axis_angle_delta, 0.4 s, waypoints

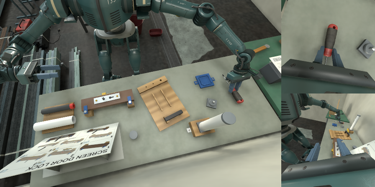R 433 -202 267, -20 93 -29, 87 31 38, 56. L 481 728 33, 48 11 -87, 21 -98 -1, 26. Base. Camera 765 180 740, -39 -1 -92, 5 100 -3

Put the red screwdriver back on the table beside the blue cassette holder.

right position: 0.0 0.0 0.0
left position: 0.1 -0.1 -0.4; rotation: 0.94 -0.31 0.10 0.2; gripper: 0.0
base: 0.0 0.0 0.0
